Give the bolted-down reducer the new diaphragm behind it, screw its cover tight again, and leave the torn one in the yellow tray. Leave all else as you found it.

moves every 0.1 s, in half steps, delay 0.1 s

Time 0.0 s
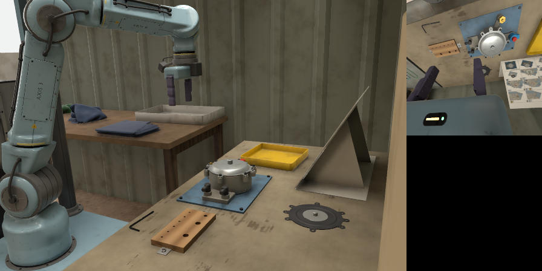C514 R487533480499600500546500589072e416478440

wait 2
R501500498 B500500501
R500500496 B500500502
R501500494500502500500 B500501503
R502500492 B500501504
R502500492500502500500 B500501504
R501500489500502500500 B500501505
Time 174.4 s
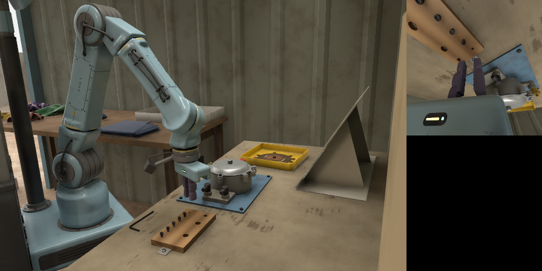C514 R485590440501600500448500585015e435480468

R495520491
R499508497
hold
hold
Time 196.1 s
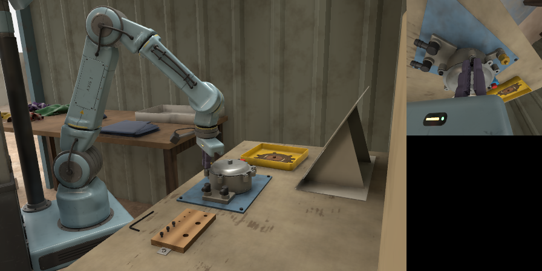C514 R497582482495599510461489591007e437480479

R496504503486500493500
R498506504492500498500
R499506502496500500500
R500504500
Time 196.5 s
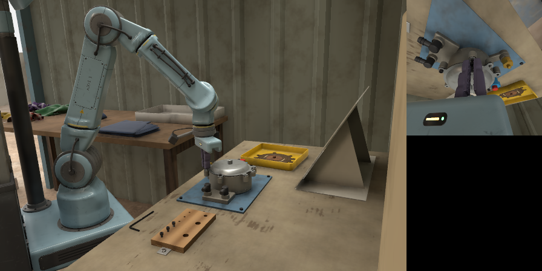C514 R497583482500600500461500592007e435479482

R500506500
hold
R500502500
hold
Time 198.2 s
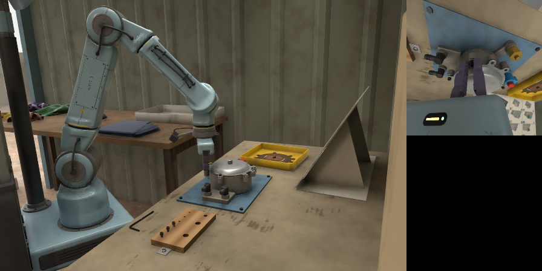C514 R498584483499600501494499600012e436480483

R483500525
R473500509
R480500490
R496500476
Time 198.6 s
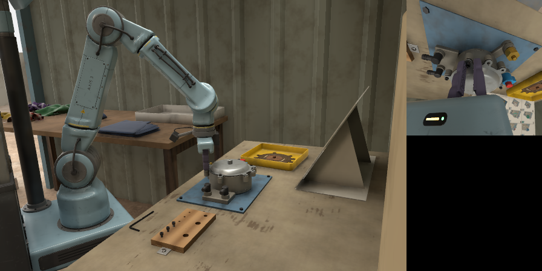C514 R496584484500600499495501600015e434479484

R518500477
R529500492
R522500511
R503500526
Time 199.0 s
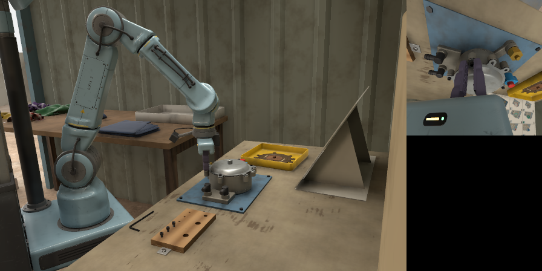C514 R498584483499600501494499600012e436480484

R482500527
R473502509
R480502490
R496500476
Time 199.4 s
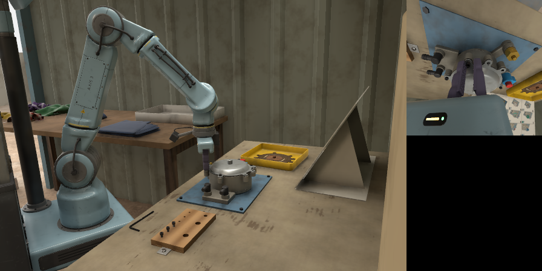C514 R496584484500600499495501600015e435479484

R517500479
R526500493
R522500511
R503500526
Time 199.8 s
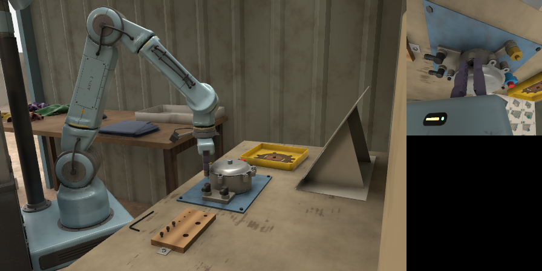C514 R499584483500600500494500600012e437480484

R482500527
R471502510
R480500490
R499500475
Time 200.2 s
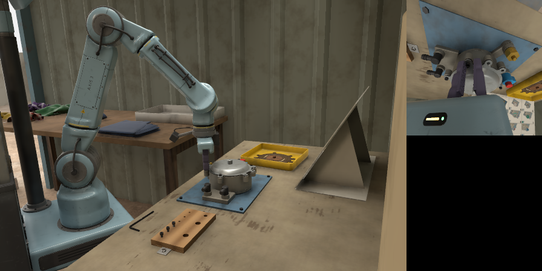C514 R496584484500600499495501600014e434479484

R518500477
R526500493
R520500510
R503500526
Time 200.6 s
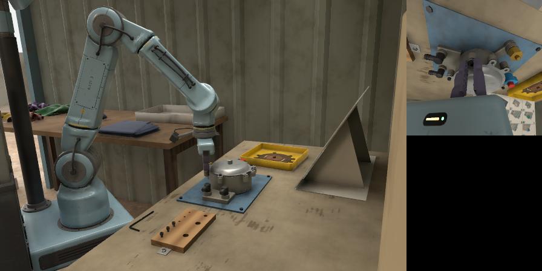C514 R498584483500600501494499600012e436480484

R482500527
R472502511
R480502490
R496502476
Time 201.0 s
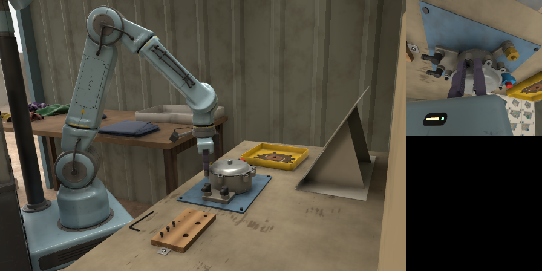C514 R496584484500600499495501600015e435479484

R517500479
R527500491
R520500510
R503500526
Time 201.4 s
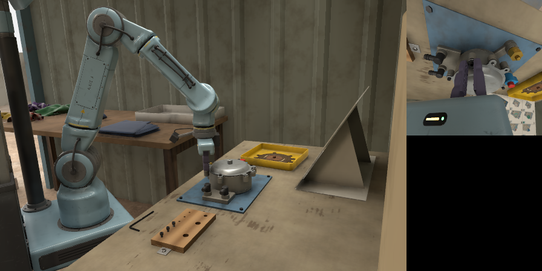C514 R498584483500600501494499600012e436480484

R482500527
R472502511
R481500497
R495500491
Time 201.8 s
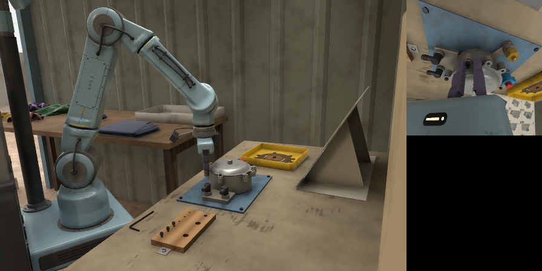C514 R496584484500600499495501600015e435479484

R504500491
hold
hold
hold
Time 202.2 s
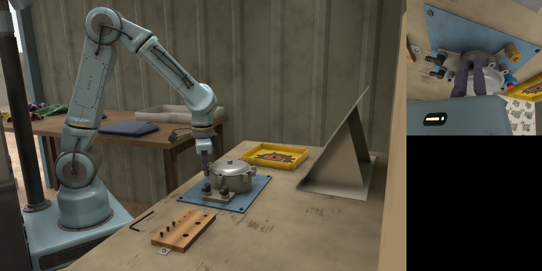C514 R496584483500600500494500600012e435479484

R499500493
R501500485
R512500488
R526500493
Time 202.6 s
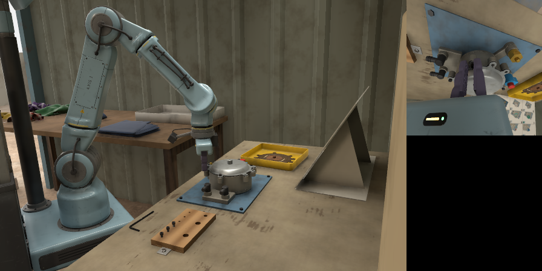C514 R496584482500600501494499600012e435480484

R522500511
R503500526
R482502527
R473502509
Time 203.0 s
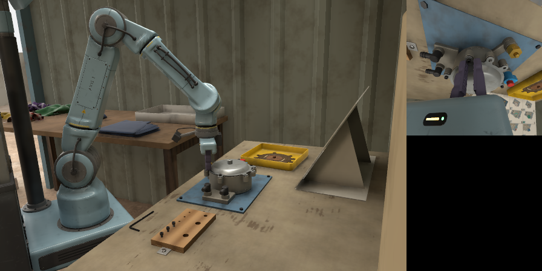C514 R499584484500600500494500600015e437480484

R480500490
R496500476
R517500479
R526500493
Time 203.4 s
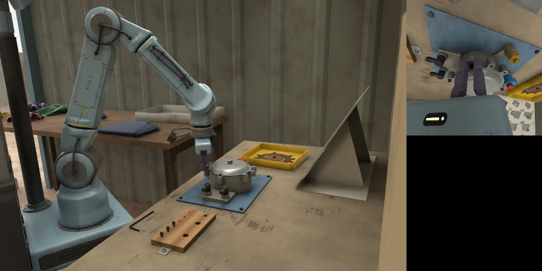C514 R496584482500600500494500600012e434479484

R522500511
R502500528
R482502527
R473502509
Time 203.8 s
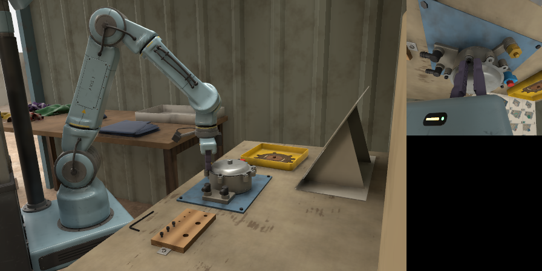C514 R499584484500600500494500600015e437480485

R480500490
R496500476
R517500479
R528500493
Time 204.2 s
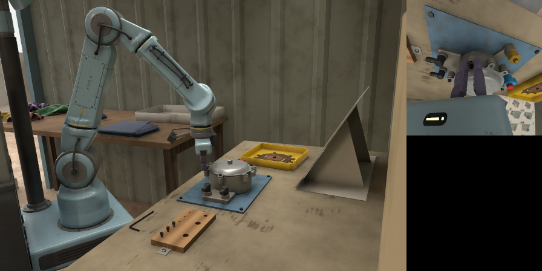C514 R496584482500600500494500600012e435480484

R522502511
R502500528
R482502527
R472500511
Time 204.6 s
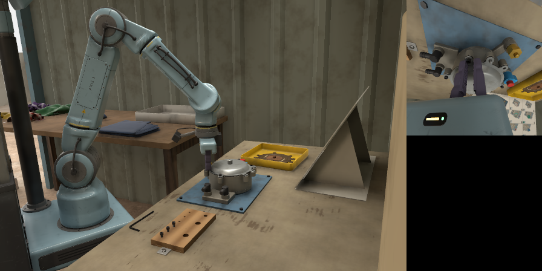C514 R499584484500600500494500600015e437480485

R481496497
R498492490
R504494493
hold
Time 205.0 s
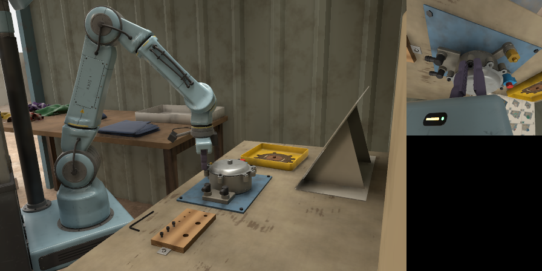C514 R496584483500600499494501600012e434479484

hold
R495484482500498500503
R488474461500494500500
R475488428500488500500
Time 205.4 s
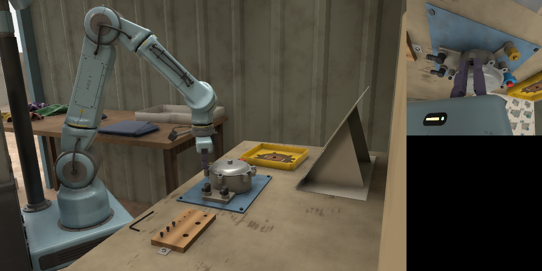C514 R496581480500600500493500600015e431478482

R467510399500482500500
R464520387500480500500
R464526387500480500500
R463528389499480502500
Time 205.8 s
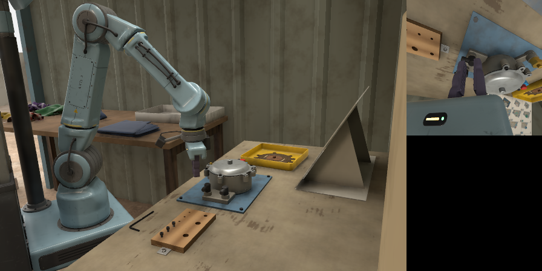C514 R488583459500600500480500598015e430478476

R461528388499482502500
R462526386498480499500
R466528392498482499500
R475530423500486500500
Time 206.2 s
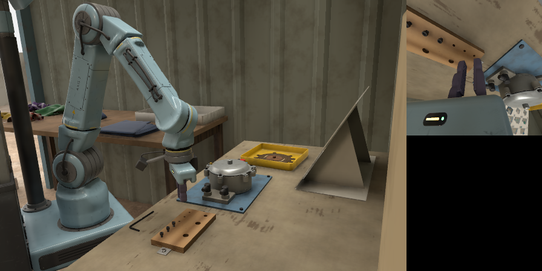C514 R481589437500600500468500595015e433479469

R486530455500492500500
R495518482
hold
hold
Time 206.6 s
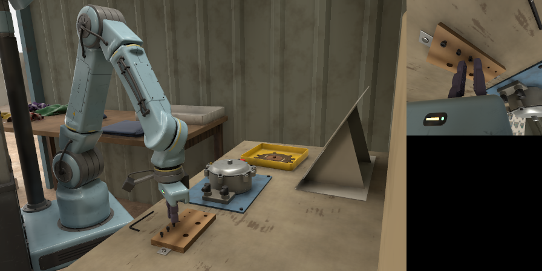C514 R477594426500600500461500592015e438482462

R499500502
R499502502
R500508500
R503514499
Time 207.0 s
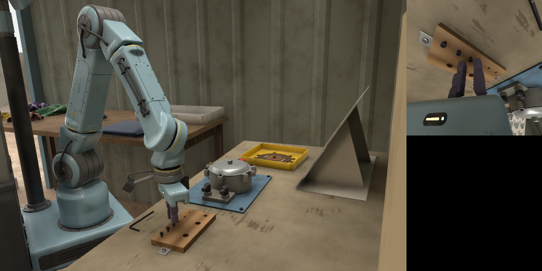C514 R477594426500600500461500592015e437482463

R503514499
R501510498
R501504498500498500500
R502502496500498500485
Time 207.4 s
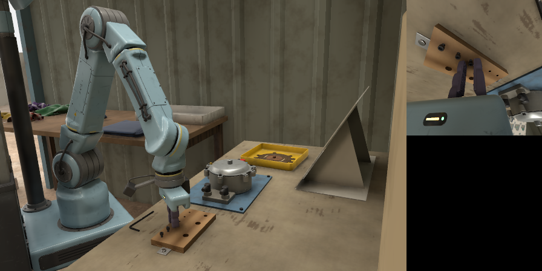C514 R477597426500600500462500592015e440483461

hold
hold
hold
hold
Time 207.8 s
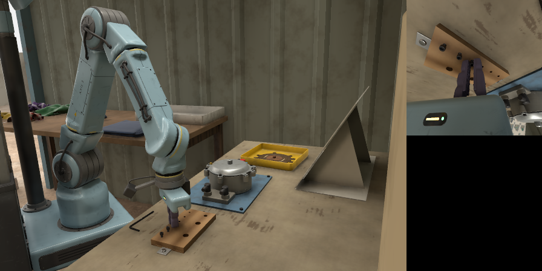C514 R477597425500600500461500592008e440483461

hold
hold
hold
R500496500
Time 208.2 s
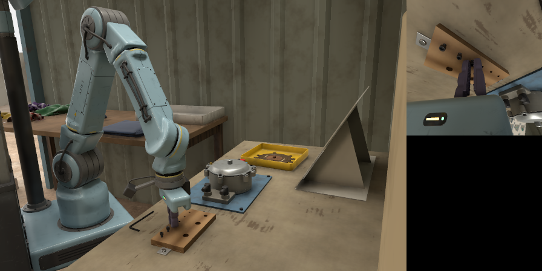C514 R477597425500600500461500592007e440483461

R501474503
R508450511
R530444535504500502500
R554450558507500504500
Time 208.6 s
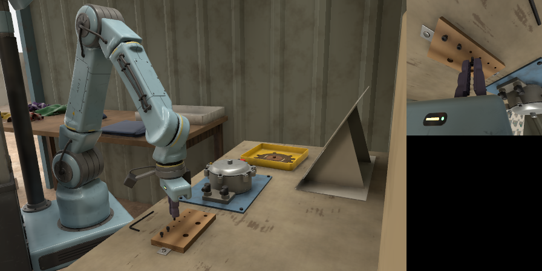C514 R479590427500600500461500592007e436481464

R573456578509500504500
R579462585511500505500
R583466590511500505500
R585470590511500505500
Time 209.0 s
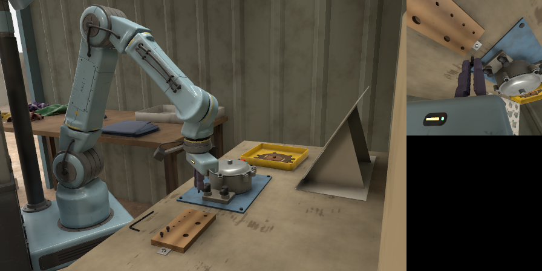C514 R497580446496600508461491592007e439481470

R586472593512500503500
R586476593512502503500
R586482593512502503500
R587490591512500503500
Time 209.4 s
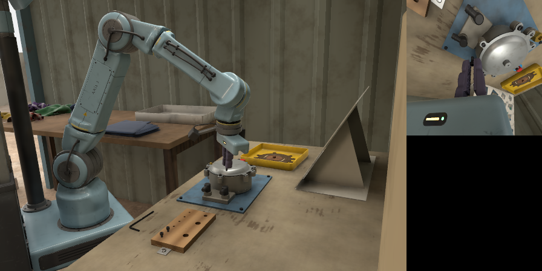C514 R514575464493599515462484591007e447484474

R583498590512500503500
R577506584511500505500
R550522553507500504500
R523536525
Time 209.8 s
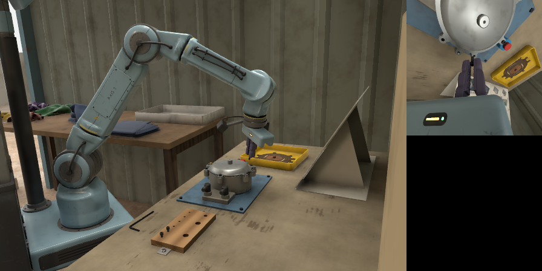C514 R532575482489597523462475589007e461492478

R506526505
hold
hold
hold
hold
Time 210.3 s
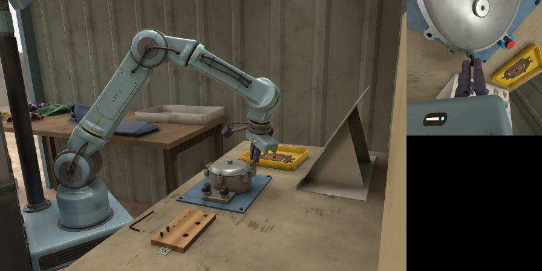C514 R533580484490597523462474589007e465495479

hold
R497504501
R496508503501500498500
R499508502
R503506499
